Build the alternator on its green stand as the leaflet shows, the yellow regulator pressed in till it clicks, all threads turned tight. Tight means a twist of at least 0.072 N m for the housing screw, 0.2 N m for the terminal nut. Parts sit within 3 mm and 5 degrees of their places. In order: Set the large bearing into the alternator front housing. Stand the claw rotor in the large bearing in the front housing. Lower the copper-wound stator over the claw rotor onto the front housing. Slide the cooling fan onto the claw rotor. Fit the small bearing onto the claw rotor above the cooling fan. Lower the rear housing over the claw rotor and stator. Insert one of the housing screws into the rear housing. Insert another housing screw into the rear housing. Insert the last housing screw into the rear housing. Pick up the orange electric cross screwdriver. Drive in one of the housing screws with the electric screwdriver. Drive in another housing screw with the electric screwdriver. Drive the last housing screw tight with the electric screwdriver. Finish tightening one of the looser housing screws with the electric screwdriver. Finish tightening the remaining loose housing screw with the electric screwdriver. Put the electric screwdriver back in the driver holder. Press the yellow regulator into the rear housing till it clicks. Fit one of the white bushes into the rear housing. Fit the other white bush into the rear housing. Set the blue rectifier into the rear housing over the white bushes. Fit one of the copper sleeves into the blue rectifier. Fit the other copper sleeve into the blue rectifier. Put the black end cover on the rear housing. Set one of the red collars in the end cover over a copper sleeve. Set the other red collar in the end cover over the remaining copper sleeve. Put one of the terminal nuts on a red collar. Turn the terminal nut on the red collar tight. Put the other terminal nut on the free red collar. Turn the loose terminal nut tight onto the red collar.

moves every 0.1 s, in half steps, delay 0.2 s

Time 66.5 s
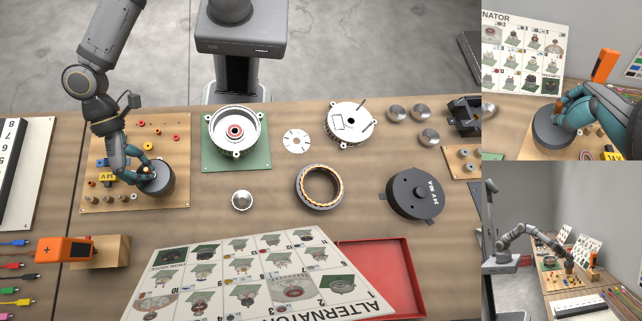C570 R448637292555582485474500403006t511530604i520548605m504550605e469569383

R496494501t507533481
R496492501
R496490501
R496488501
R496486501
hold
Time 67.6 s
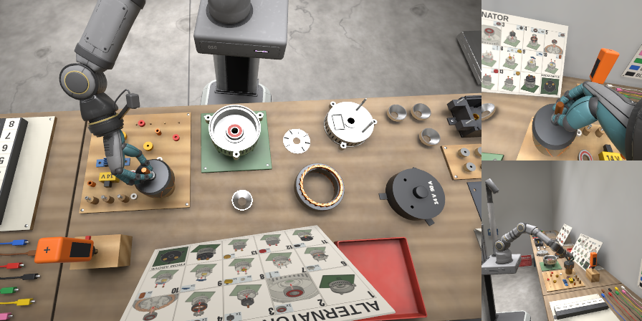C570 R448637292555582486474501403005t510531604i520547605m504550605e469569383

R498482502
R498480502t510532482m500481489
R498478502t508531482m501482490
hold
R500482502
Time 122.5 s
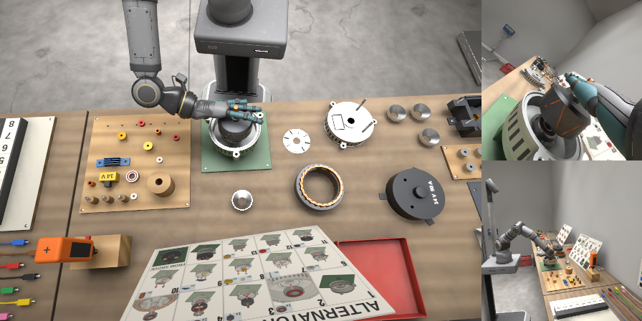C570 R496646328550587495584450479026t547587562i531625575m504627587e457567392

R498502502i468500490
R498502502i468500490m521499497
R498500502i468500490
R498498502i468500490m521499497
Ri468500490
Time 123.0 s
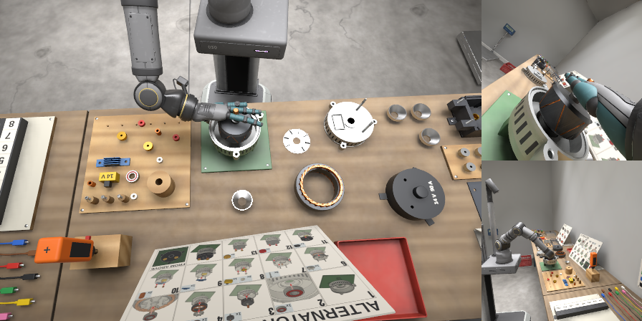C570 R496649328550587495584450479027t547587562i531624575m504628586e456569391

Ri468500490m521499498
Ri468500490
Ri468500490
Ri495499503m500499501
Rt502499501
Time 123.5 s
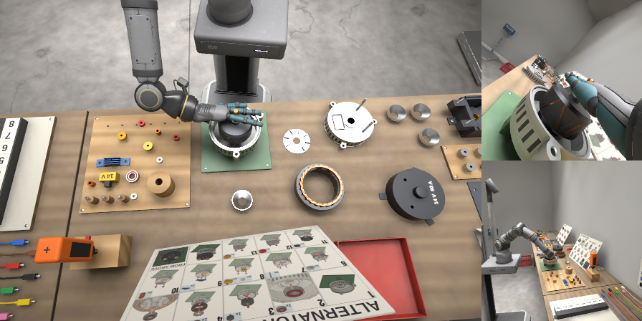C570 R496649328550587495584450479028t547587562i531624575m503631583e456569390

Rt506495504i497500501m503500500
Rt506492507i497501499m504502498
Rt506492507i497502498m505503497
Rt507491507i497501499
Rt503495505
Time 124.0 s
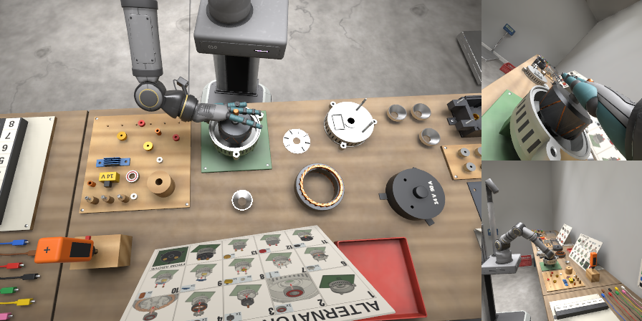C570 R496649328550586495584450479031t552582567i534621580m497630584e456569391

Rt502497502i496502498m506501499
Rt501498501i494503497m507501499
R496490503m509501499
R489482504t502498501i493503497m510502497
R481474505i492504497m510503496
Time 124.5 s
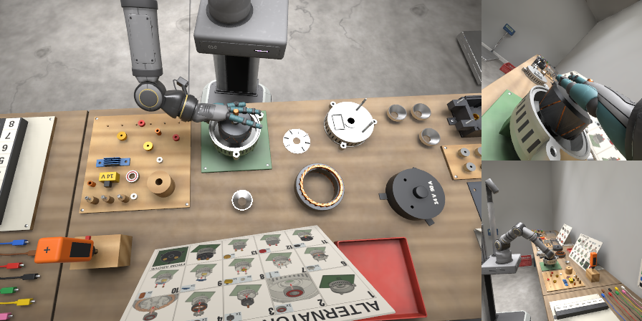C570 R496649328550586495584450479037t556575572i535621579m497631583e456569391

R477464506t501499500i491504497m510503495e508482511
R479460506i490503498m511504494
R485456505m512503494
R487452504i490502499m512503494
R492446503i499500501m503501498
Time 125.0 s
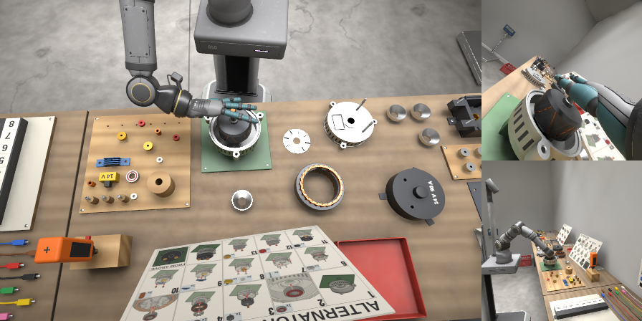C570 R493645329550587495584450479040t558574573i533623577m500631583e457567392

R496426501i503499502m496500500
R498404500i505498502m494500500
R498386500
R498374500
R498370500m499502497
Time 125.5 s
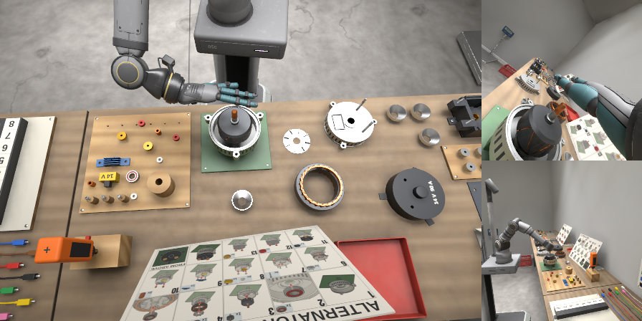C570 R491629329550587495584450479040t558574573i528622579m507630584e460561397

R498368500m499502497
R498372500
R500376500
R500386500
R500404500
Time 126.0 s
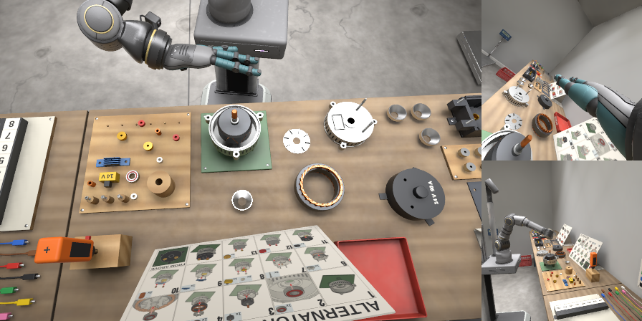C570 R491602329550587494584451479039t558574573i529621581m505629585e467552405

R498424498
R498454498
hold
hold
R500500500
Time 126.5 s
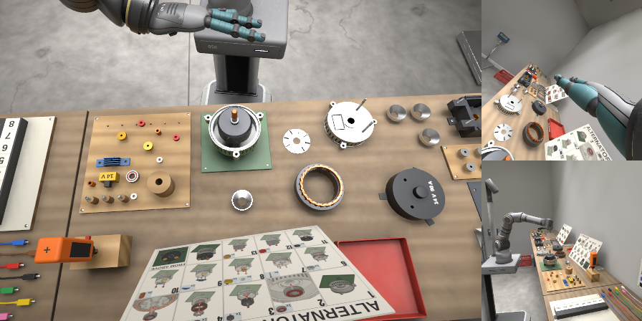C570 R491585329550587495584450479039t558574573i529621581m505629585e471550407

hold
Rm500503496
Rt504489507i498496504m500502498
Rt500462523i494488513m499491509
Rt479436532i491475520m499472519
Rt457429525i491474518m499468519
Rt458447512m499471511
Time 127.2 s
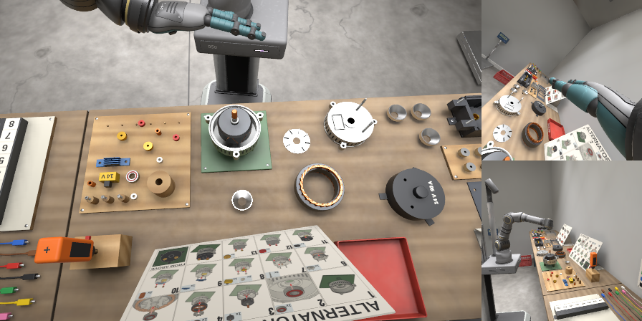C570 R491585329550586495584450479046t561564580i527616587m505629585e471550407

Rt469469500m500483504
Rt489486497m500490502
Rt493494498
hold
Rm500499500
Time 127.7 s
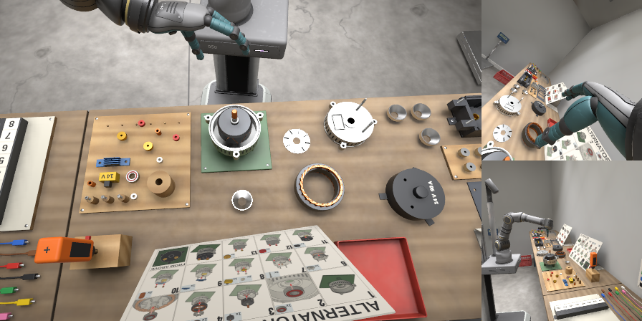C570 R491585329550586495584450479080t517491604i518590604m504591605e471550407

R500500498
R505508493504502501500
R515520483509508507500
R528538473516518513500
R540556461524528520500
R549572453527536528500
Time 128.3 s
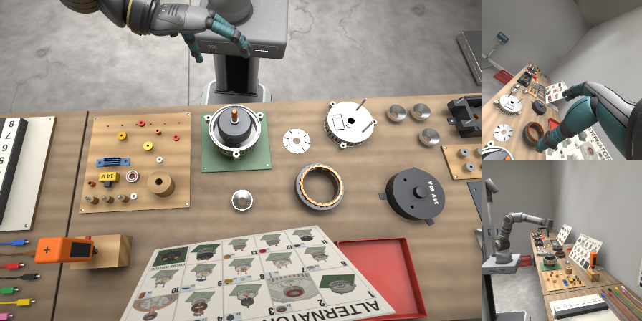C570 R491586329549587496584451477080t513490603i518590604m504589605e471550407

R556584446528546532500
R561590441524552536500e547490490
R563592441519560539500e554490493
R563588441509564539500e558490496
R563578441496566537500e557490502
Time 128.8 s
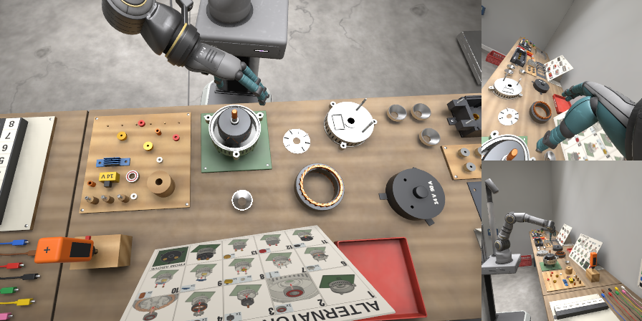C570 R501602319531595502581474448080t513490603i518590604m504589605e476549405

R565558442481566530500
R572536445467562522500
R577510450455554512500
R587488461447544501500
R593468472442534492500
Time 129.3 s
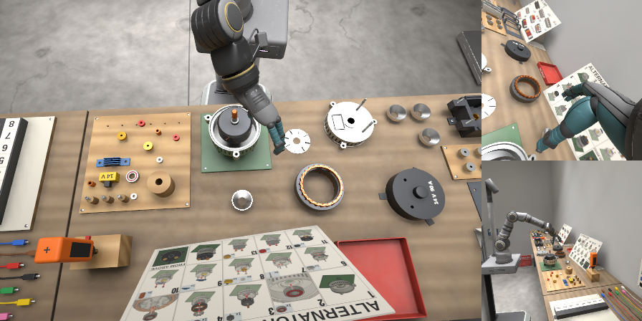C570 R514617306507599491553489416080t513490603i518590604m504589605e488547404

R599458487440522482500e540494520
R595454500443514477500e536496518
R591458513449504474500e531498513
R581466521457498473500e526500510
R567474523465494475500e521500507
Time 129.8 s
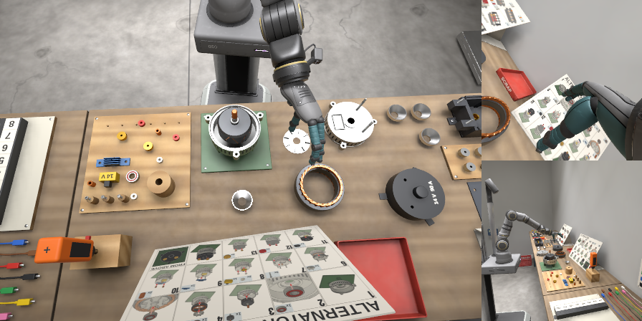C570 R531613300504590456532457415080t513490603i518590604m504589605e497546408

R550480522474494480500e517502503
R536486518481494485500e513502502
hold
R507496505
hold
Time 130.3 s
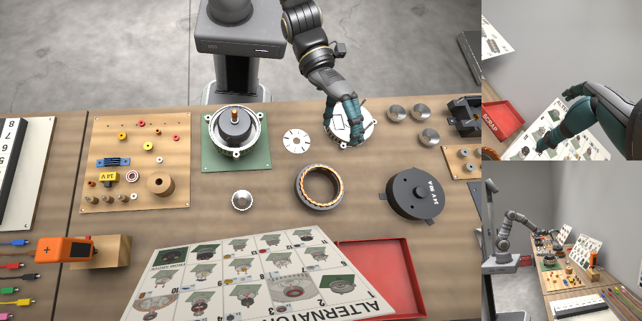C570 R548606304520571433523430432080t513490603i518590604m504589605e501546410

hold
hold
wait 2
R498522500t499508502i500491502m500496500
R498546500t499514501i500486502m500491500
R498578498t500515501i500484501m500488500
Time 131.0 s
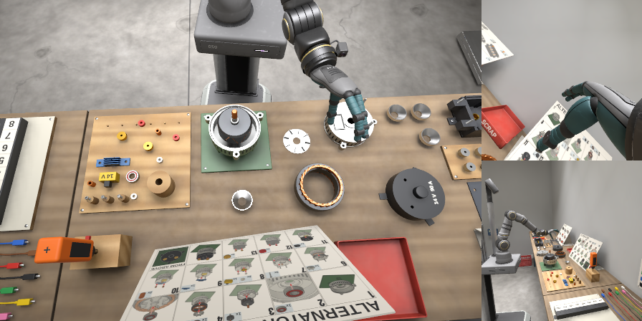C570 R549605304522570432522428434080t513490603i518590604m504589605e502546410

R498600498t500511500i500488500m500488500
R498620498t500503500i500497500m500489500
R498634498t500504500i500497500m500495500
R496636499t500501500i501500500m500499500
R496630501t500512499i500493499m500499499
